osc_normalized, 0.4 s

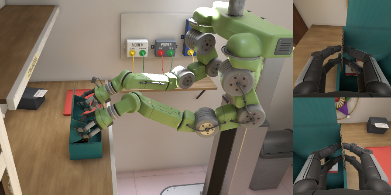R 664 -88 149, 86 -1 -50, -2 -100 0, 0, tips 18 -9 143, 18 7 143, -18 9 144, -18 -5 142. L 664 106 149, 87 0 -49, 0 -100 2, 0, tips 18 8 143, 18 -7 142, -18 -9 144, -18 5 142. Base. Camera 577 1055 851, -17 -85 -50, -99 16 5

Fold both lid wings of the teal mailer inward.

[-0.097, -0.002, -0.077, 0.001, -0.427, -0.003, 1.00, 0.006, -0.007, 0.003, 0.000, -0.003, -0.006, 0.000, 0.007, 0.004, 0.000, 0.007, -0.007, -0.095, 0.008, -0.083, 0.003, -0.429, 0.011, 1.00, 0.000, 0.004, 0.006, 0.000, 0.009, -0.009, 0.000, 0.000, 0.000, 0.000, -0.004, -0.007, 0.000, 0.000, 0.000]
